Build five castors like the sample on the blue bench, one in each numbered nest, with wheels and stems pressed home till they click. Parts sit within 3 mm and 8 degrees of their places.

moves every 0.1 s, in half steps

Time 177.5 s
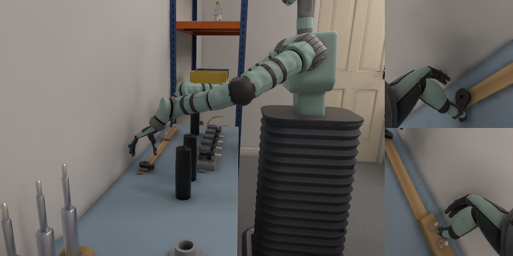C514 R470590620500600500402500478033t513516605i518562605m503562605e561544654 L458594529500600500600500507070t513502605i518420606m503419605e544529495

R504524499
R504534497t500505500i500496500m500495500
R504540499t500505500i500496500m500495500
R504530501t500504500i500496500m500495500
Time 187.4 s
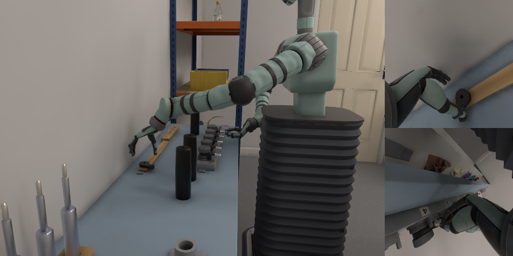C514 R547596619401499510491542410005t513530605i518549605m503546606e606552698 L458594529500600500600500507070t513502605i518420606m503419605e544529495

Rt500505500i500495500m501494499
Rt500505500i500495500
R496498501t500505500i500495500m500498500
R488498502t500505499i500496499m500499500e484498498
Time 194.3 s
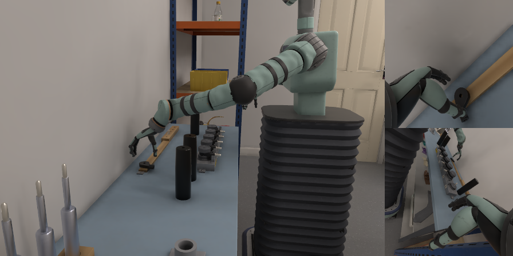C514 R587579695500600500421500439080t513492604i518587605m503587605e673539690 L459596529500600500600500491065t513499605i518423606m503422605e544528494

L500536502t500489500i500511500m500512500
L500540502t500489500i500511500m500512500
L502530500t500490500i500511500m500512500
L502516498t500490500i500505500m500505500
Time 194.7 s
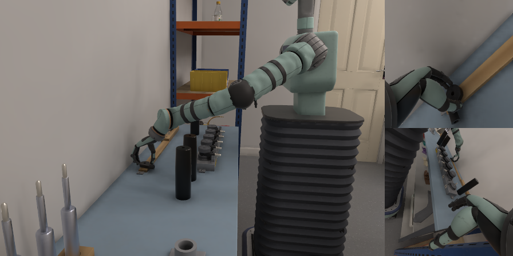C514 R587579695500600500421500439080t513492604i518587605m503587605e673539690 L459604529500600500600500491037t513487605i518437606m503437606e544532498

L502506500t500497500i500506500m500505500
Lt500495499i499505499m501503499
Lt501480495i499515496m501508497
Lt503465487i499523492m501512495
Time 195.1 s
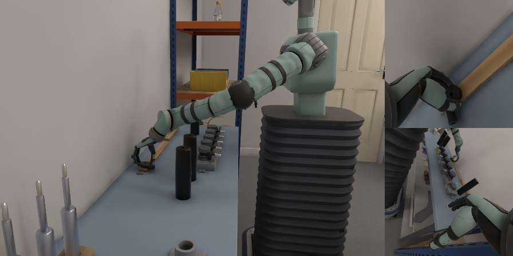C514 R587579695500600499421500439080t513492604i518587605m503587605e673539690 L459604529500600500600500491033t513485604i518440605m503438605e544533499

L502490498t504463485i499524491m500513495
L502480500t504462484i499526490m500516495
L503466504500500502500t504464485i499525491
L507456509t503467488i498523492m501515496e499478478
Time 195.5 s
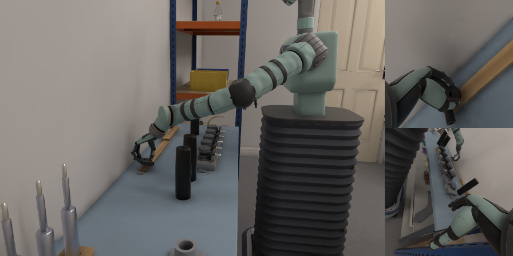C514 R587579695500600500421500439080t513492604i518587605m503587605e673539690 L459599530499600500600501491030t513483604i520442605m502438605e545531497

L520450529t502473491i497517495m501512497
L534448554t501479495i497512497m502510498
L552450580t501486497i498509498m502508498
L562452598t500490498i498506499m501507498
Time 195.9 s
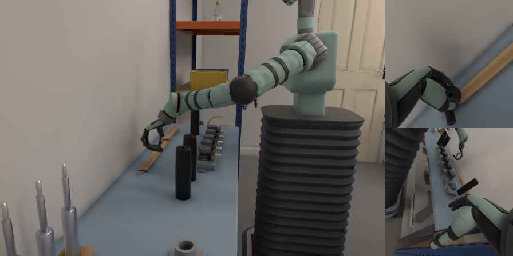C514 R587579695500600500421500439080t513492604i518587605m503587605e673539690 L468589544499600500600501491032t513484604i518441605m503438606e545528493

L565454604t500493498i499504499m501505498
L565458604t500493499i500503499e484500529
L565468604t501488498i500506499m501507498
L565478604t502480496i499511498m501509498
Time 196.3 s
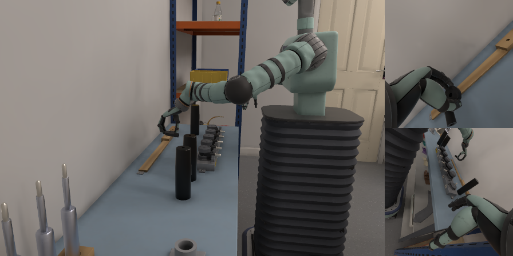C514 R587579695500600499421500439080t513492604i518587605m503587605e673539690 L481581567499600500600501491032t513485604i518442605m503438605e542529498

L565486604t503470491i499517495m501512496
L565494602t503470490m501513496
L565496602t502472492e491520576
L567496604t502475493i498515495e494516584
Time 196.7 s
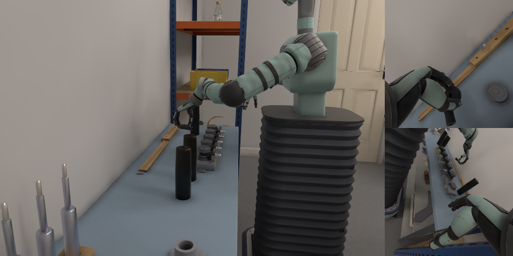C514 R587579695500600500421500439080t513492604i518587605m503587605e673539690 L495580590499600500600501491031t513484604i519443605m504439605e540534513

L567498604t502478494i498513496m500511497e500518589
L567498604t502482496i499509498m500509498e505518594
L568498608t501486497i499507498m500508498
L570496611t501489498i499505499m501507498
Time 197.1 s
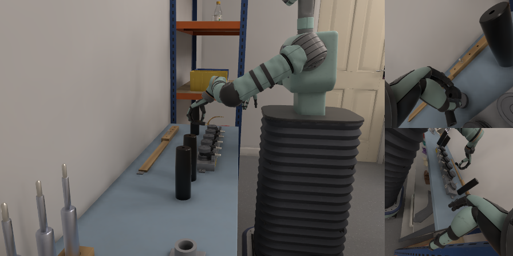C514 R587579695500600499421500439080t513492604i518587605m503587605e673539690 L510581615500600500600500491032t513485604i518442605m503439606e541538535

L570496609t500491498i499504499m501506498
L569496605t500490498i500505499m501507498e531496605
L566496598t501484497i500508498m501508498e526476599
L557496587502502500500t501478495i499512497m501510497e518456588
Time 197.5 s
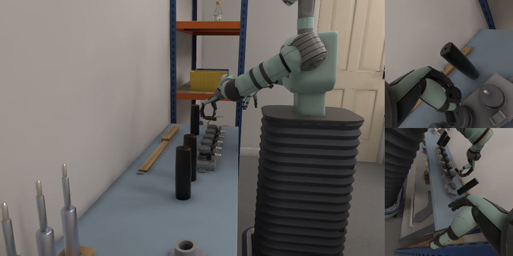C514 R587579695500600499421500439080t513492604i518587605m503587605e673539690 L524581638500600499600500491032t513485604i518442605m503439606e547537558

L541496563t501475494i499513497m501511497e511454567
L525496537t501476494i499513496e506466544
R501496496 L512496514t501478495i499512497e503482522
Lt501481496i499510497m500510497e501494508
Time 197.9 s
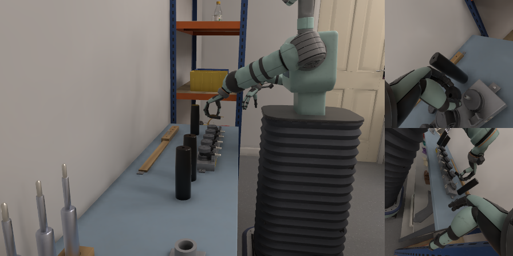C514 R587579695500600499421500439080t513492604i518587605m503587605e673539690 L529581646500600500600500490031t513485604i518443605m503439606e549529568

L502496498t501483497i499508498m500509498
L502496498t501486497i499507498m500508497
Lt501487498i499505499m501507498
Lt501489498i499504499
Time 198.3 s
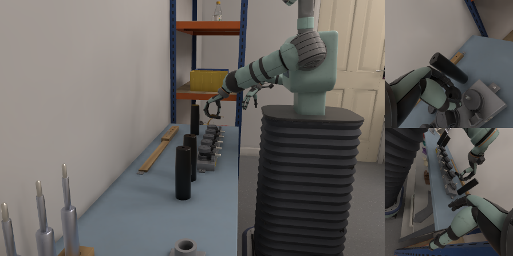C514 R587579695500600499421500439080t513492604i518587605m503587605e673539690 L529581646500600500599500490032t513485605i518442605m503439606e549529568

Lt500488498
Lt500487498i500506499
Lt500485497i500507498m501508497
Lt500484497
hold
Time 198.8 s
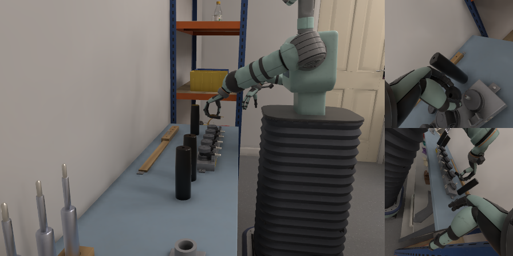C514 R587579695500600499421500439080t513492604i518587605m503587605e673539690 L529581646500600500599500490032t513485605i518443605m503439606e549529568

Lt501483496i499507498
Lt501480496i499509498m500509498
Lt501480495m500510497
Lt501479495i499510497
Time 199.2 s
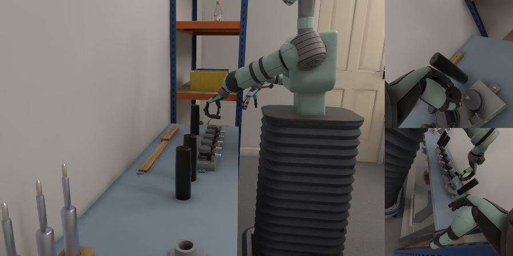C514 R587579695500600499421500439080t513492604i518587605m503587605e673539690 L529581646500600500599500490031t513485604i518442605m503439606e549529568

Lt501481496
Lt501482496i499509498
Lt501483496
Li499508498m501509497
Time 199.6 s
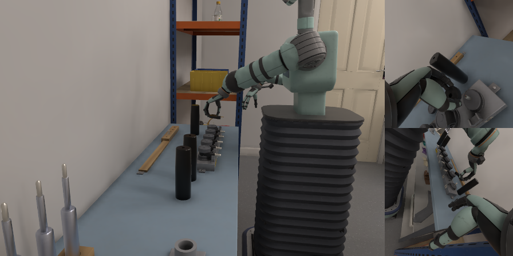C514 R587579695500600499421500439080t513492604i518587605m503587605e673539690 L529581646500600500599500490031t513485604i518442605m503439606e549529568

L505508505500494500500t500484497
L508526517500486500500t500485497i499508498e524490541
L511532519500486500500e524484543
L505524509500492500500t501483496e516492526
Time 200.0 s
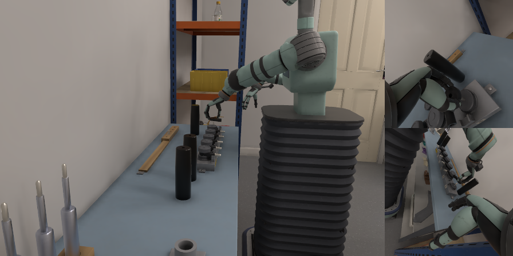C514 R587579695500600499421500439080t513492604i518587605m503587605e673539690 L530586649500600500600500497032t513485605i518442605m503439605e553527574

L502518500e508496511
L501518496e505496507
L501518496t501481496i500509498e507500507
L502514498m501510497
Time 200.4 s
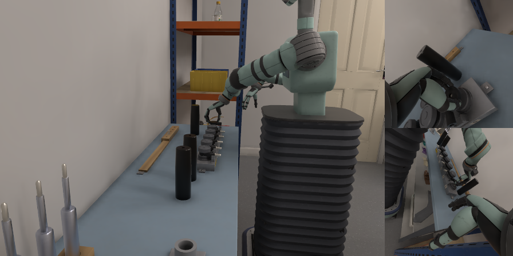C514 R587579695500600500421500439080t513492604i518587605m503587605e673539690 L530591649500600500600500499032t513485604i518442605m503439605e554527576

hold
L502498498t500482496
hold
hold
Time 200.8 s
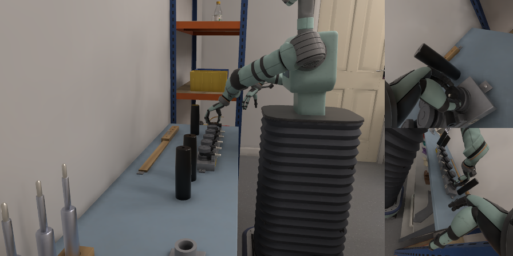C514 R587579695500600499421500439080t513492604i518587605m503587605e673539690 L530592649500600500600500499031t513485604i518443605m503439606e554528576

hold
Lt501483497i499508498m501509497
L501496496
hold
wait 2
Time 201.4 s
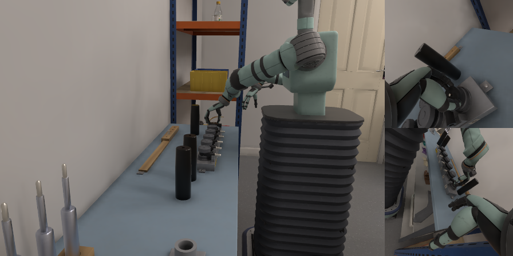C514 R587579695500600499421500439080t513492604i518587605m503587605e673539690 L530592649500600500600500499032t513485605i518443605m503439605e554528576

R502500498e507468521 L500500498t501484497i499507498
R502510498e513420553 L502510498e498512502
R502516498e506408560 L502516498e496520503
R502510500e496426545 L500510498t501483496e496518501
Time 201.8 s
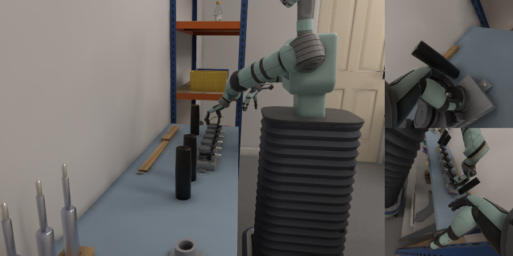C514 R587581695500600500421500439080t513492604i518587605m503587605e674526699 L530595649500600500600500499032t513485605i518443605m503439605e553530576

Re495452525 L500498498e498506502
Lt501480496i499508498
Lt501479495i499510498m500510497
Lt501478495
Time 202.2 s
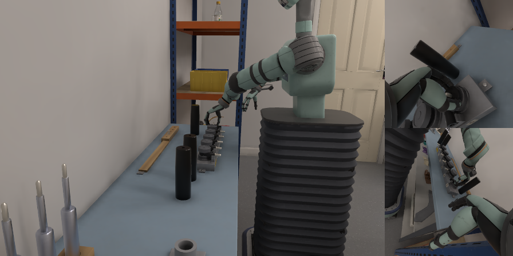C514 R587582695500600499421500439080t513492604i518587605m503587605e674520702 L530595649500600500600500499031t513485604i518443605m503439605e553531576

Li499510497
L502498498t500489499i500505499m501505499
Lt500501500i500500499m501500500
Li500499500m500499500
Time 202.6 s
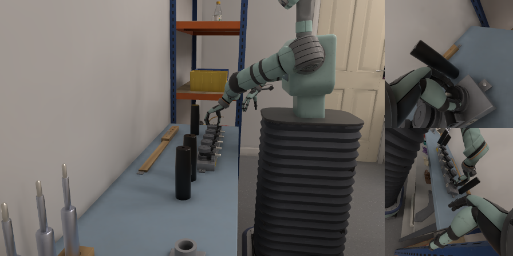C514 R587582695500600499421500439080t513492604i518587605m503587605e674520702 L530595649500600500600500499034t513487605i518442605m503439606e553531576

Lt500501500i500498500m500498500
L502496498t500501500i500498500m500498500
Lt500502500i500497500m500497500
R501496496 L502490498t500507500i500489500m500492500
L502482498t500512500i500484500m500488500e494486503
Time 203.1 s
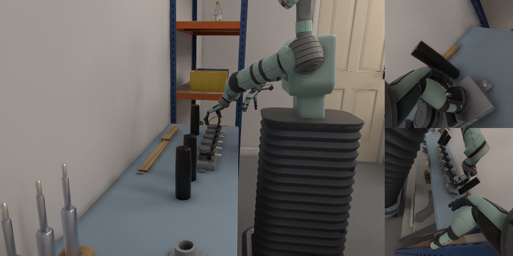C514 R587582695500600499421500439080t513492604i518587605m503587605e674520702 L530594649500600500600500499046t513491605i518434605m503432606e553531576

R495498491500502500500 L502466498t500514500i500483500m501485500e486470502
R483498480500506500500 L502444498t500509500e478458501
R466496462502512500500 L502420498e472438502
R445496439500518500500 L502396498e470410504
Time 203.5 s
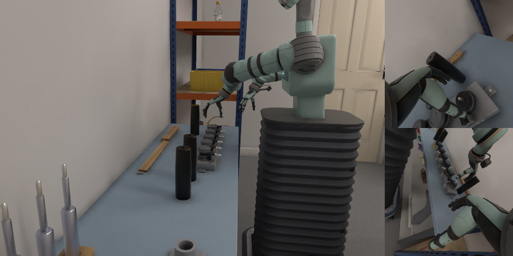C514 R581582689501600500417500445080t513492604i518587605m503587605e671521704 L530580649500600500600500498070t513503605i518420605m504419606e547521576

R431496423500522502500e445538524 L501384496e475390506
R424496418500526502500e434562517 L501382496500500500500t500499500e485384506
R421496414500528500500e418584507 L501380496e495384505
R418496408500528500500e400600494 L501378496e502386502
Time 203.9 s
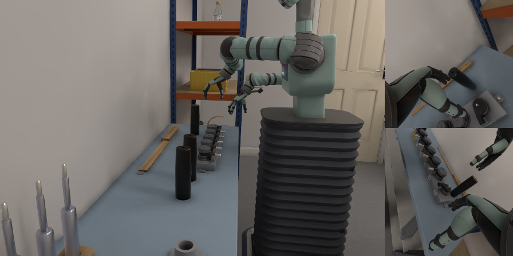C514 R564582671501600500407501463080t513492604i518587605m504587605e656533708 L530554649499600501600501498070t513502605i518420605m504419606e543496576

R414496407500528502500e386610478 L496390486e500410488
R412494405500530502500e373608459 L485412468
R414494407500530502500e375598441 L472440443
R419492410500526502500e380582426 L458466417
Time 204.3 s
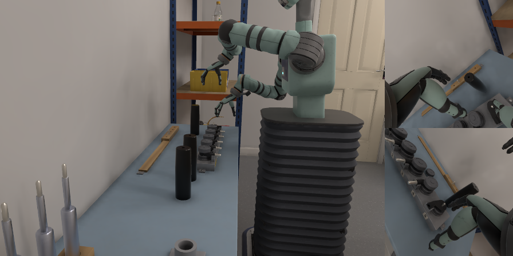C514 R545582651500600500401500484080t513492604i518587605m504587605e628557699 L526538640499600501600501498070t513502605i518420605m504419606e540480568

R421494410498526502500 L450484400
R418496408500528502500 L447494396
R416496409500528500500 L440498405
R416496409500528500500 L430498419e472530417
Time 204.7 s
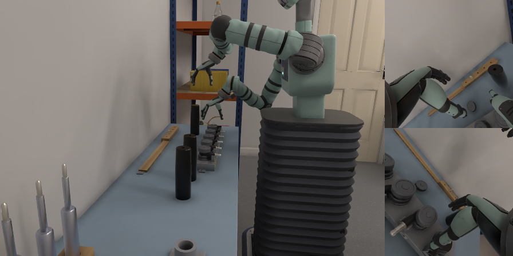C514 R526582631500600500400500506080t513492604i518587605m504587605e603569676 L512537619500600501600500498070t513502605i518420605m504419606e532478547

R416496409500530502500 L418498437e478540432
R416498407500530502500e403480413 L407498459
R421504412500528502500e397456444 L401498468
R427514423500528502500e405446457 L398498462
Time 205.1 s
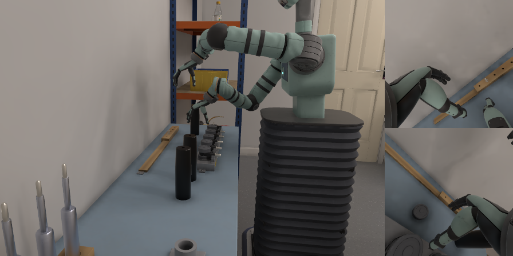C514 R508583611500600501404500528080t513492604i518587605m504587605e581565656 L491537609501600500600499498070t513502605i518420605m504419606e528486535

R441530442498528502500e433458455 L406496451
R464548463498524500500e468480460 L421496442
R483552480498520500500e490494473 L442498446
R495546497498514502500e499500490 L462496461
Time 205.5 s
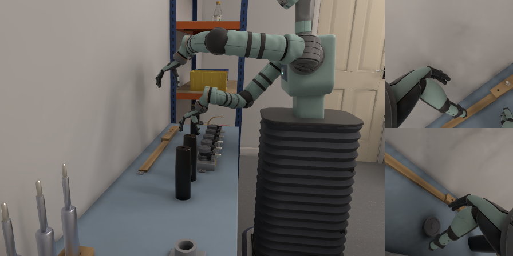C514 R500593603500600501410499544080t513492604i518587605m504587605e572560647 L475537597500600500600500498070t513502605i518420605m504419606e528490528

R503532504498508502500 L479496479
L493496495
R503502504
hold
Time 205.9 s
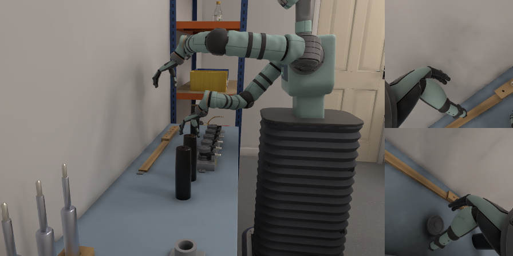C514 R500596603499600501411499546080t513492604i518587605m504587605e573560647 L473537596500600500600500498070t513502605i518420605m504419606e528491526

hold
hold
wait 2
L505498503
hold
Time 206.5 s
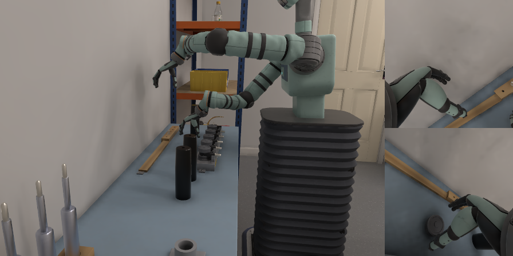C514 R500596603499600501411499546080t513492604i518587605m504587605e573560647 L473537596500600500600500498070t513502605i518420605m504419606e528491527

hold
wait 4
R502510500t500508500i500494500m500494500
R502524498t500513500i500488500m500489500
R502534500498500498500t500513500i500488500m500488500
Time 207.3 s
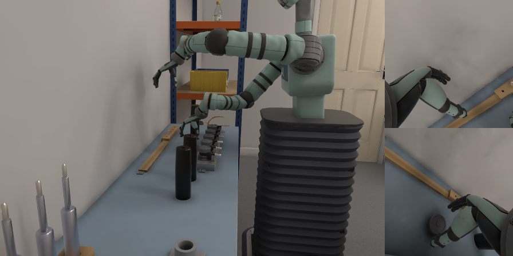C514 R500599603500600501411499546068t513499604i518580606m504581605e573560647 L473537596500600500600500498070t513502605i518420605m504419606e528491527

R502538500t500512500i500489500m500488500
R502530500t500513500i500488500m500488500
R502516500t500512500i500488500m500488500
R502506502t500504500i500498500m500499500
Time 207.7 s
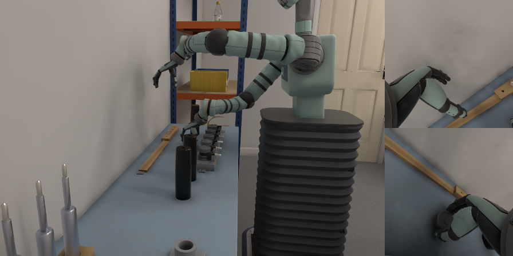C514 R500606603500600500411500546044t513511604i518567606m504568606e573561647 L473537596500600500600500498070t513502605i518420605m504419606e528491527

Rt501518497i500491499m500496499
Rt503533491i499481496m500491497
R502498500t503539487i499476494m500487497
R502492502m500487497
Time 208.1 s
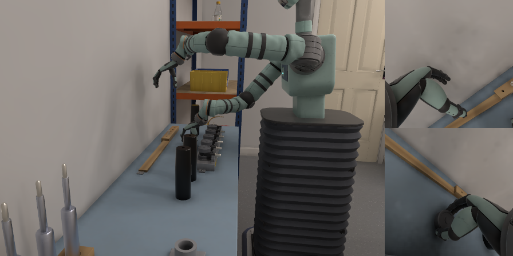C514 R500606603500600500411500546042t513513604i518567605m503568605e573561647 L473537596500600500600500498070t513502605i518420605m504419606e528491527

R505480503t503539485i499473492m501484496
R507456509e499498510
R512432516e502500514
R519408524e508504511
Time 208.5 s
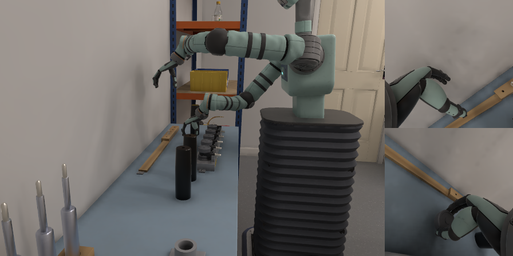C514 R501597605500600499411500546041t513514604i517567605m503568605e574561649 L473537596500600500600500498070t513502605i518420605m504419606e528491527

R523392531e508506503
R523386535e507506491
R523390537502500500500e505506479
R528400542502492500500t503538486i500474493e508506485 L502496500
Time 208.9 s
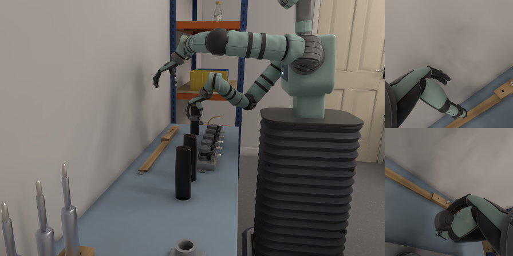C514 R506573612500600499411500546041t513514604i517567605m503568605e576563647 L473537596500600500600500498070t513502605i518420605m504419606e528491527

R536414556502482500500e512508500
R549442574502466500500t503537486e523512547
R557470589502452500500t503536487i500475493m501485496e532506611
R560486597502444498500e546494643
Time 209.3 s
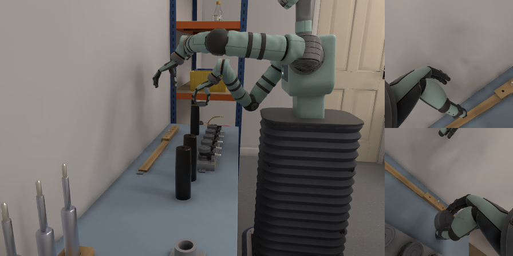C514 R515561628499600500403499522041t513513604i518567605m503568605e582565659 L473537596500600500600500498070t513502605i518420605m504419606e528491527

R560498595502440498500t503536488i499476494e568488636
R554520579500436498500t503535488e586492607
R545540562500434498500m500485497e591500574
R528558539500440500500i498477494
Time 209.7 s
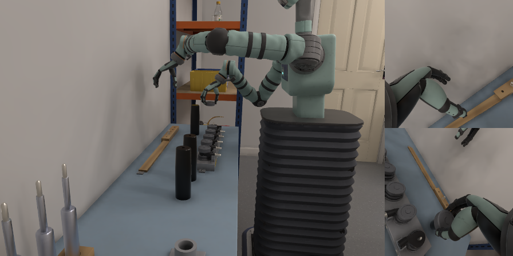C514 R527565646500600500403500474041t513513604i519566605m504568605e600564683 L473537596500600500600500498070t513502605i518420605m504419606e528491527

R512568516500450500500
R505558505500464500500
R502540500500476500500
R502518498
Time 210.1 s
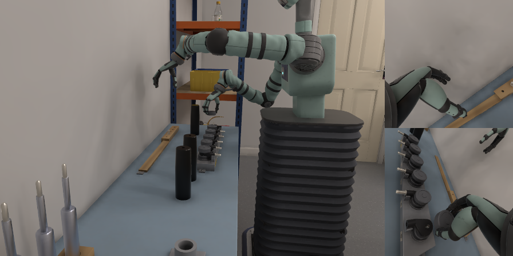C514 R528578648500600500415500447041t513513604i517566605m503568605e608566685 L473537596500600500600500498070t513502605i518420605m504419606e528491527

R502502500500498500500
Rt502534489m501486497
hold
hold
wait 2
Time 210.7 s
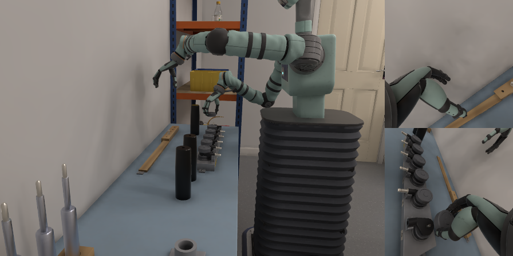C514 R528579648500600500416500446041t513513604i517566605m503568606e609566685 L473537596500600500600500498070t513502605i518420605m504419606e528491527

hold
hold
R503496495
hold
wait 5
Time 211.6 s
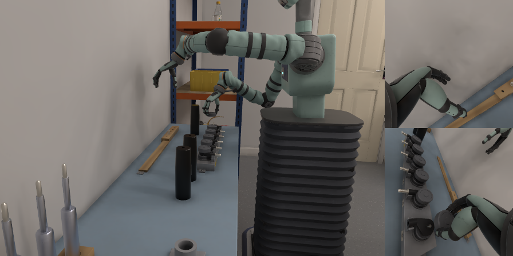C514 R528579648500600500416500446041t513513604i517566605m503568606e609566685 L473537596500600500600500498070t513502605i518420605m504419606e528491527

R515520494e518512485
R525538490e537520475
R519534493
R507524495
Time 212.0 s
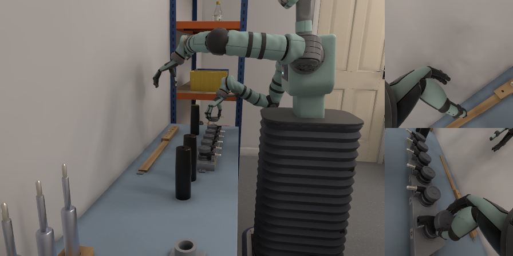C514 R532586647500600500416500446041t513513604i517566605m503568606e614569681 L473537596500600500600500498070t513502605i518420605m504419606e528490527

R502522498
R502522500
R502522498
R502522498
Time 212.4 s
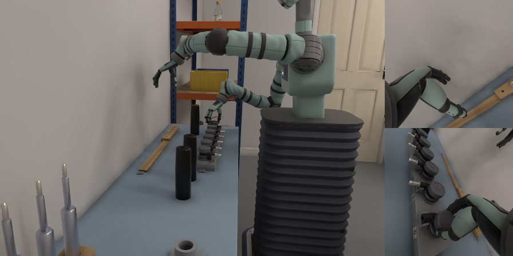C514 R531591647500600500416500446041t513513604i517566605m503568605e617570679 L473537596500600500600500498070t513502605i518420605m504419606e528491527

R502520500
R502524500
Rt504537487i500476494
R502514502t504539486m500486496
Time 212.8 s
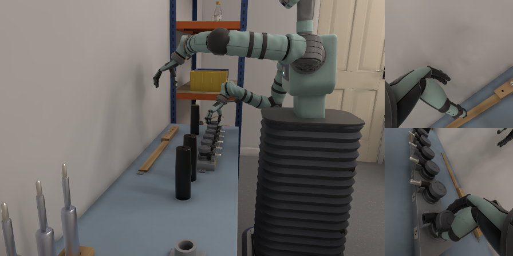C514 R532592646499600500416499446041t512512604i518565605m503567605e617570679 L473537596500600500600500498070t513502605i518420605m504419606e528491527

R502498502
R502484502
R502484500e492500501
Re495502497
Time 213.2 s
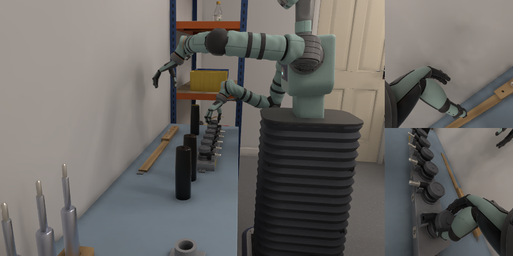C514 R531590647500600500416500446041t512513604i518565605m503568605e616570679 L473537596500600500600500498070t513502605i518420605m504419606e528491527

R504492497
hold
hold
hold
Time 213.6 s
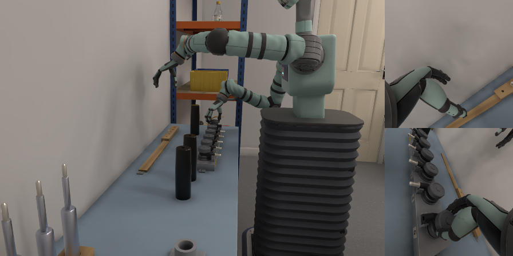C514 R532590647500600500416500446041t512513604i518565605m503568605e616570679 L473537596500600500600500498070t513502605i518420605m504419606e528491527

R500502500t502521496i499488498m500493499
R500506500t501500500i500499500m500499500
Rt500499500i500501500m500501500
Rt499499500i500501500m500502500
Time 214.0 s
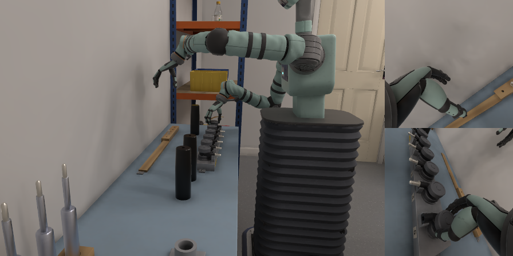C514 R531591647500600500416500446045t513510604i518567605m503569605e617570679 L473537596500600500600500498070t513502605i518420605m504419606e528491527

R502496500t499499500i500502500m500502500
R502494500t500498500i500502500m500503500
R500488498t500492499i500509500m500508500
R495480497500502500500t500491500i500510500m500509500
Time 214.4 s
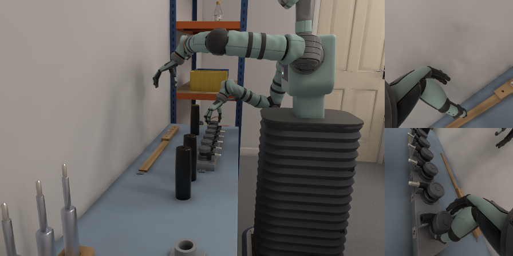C514 R531589647500600500415500447056t513505604i518573605m503575605e616570679 L473537596500600500600500498070t513502605i518420605m504419606e528491527

R481470491500508500500t500494500i500506500m501506500
R465464481500516500500t500498500m501501500
R445466465500526500500m500498500e434504461
R428472450502534500500m500498500
